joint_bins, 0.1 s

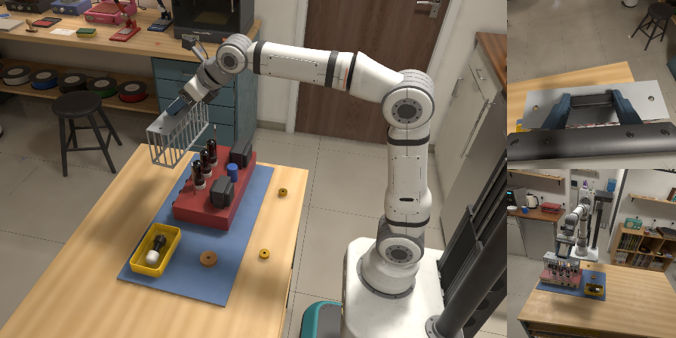R joints 7 7 83 0 45 1, 669 -75 1179, 70 -9 -71, -13 -99 0, 60. Torso joints 339. Base. Camera 314 731 1698, 14 -75 -65, -98 -21 2

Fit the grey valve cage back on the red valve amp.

135 121 133 138 131 114 106 128 128 128 128
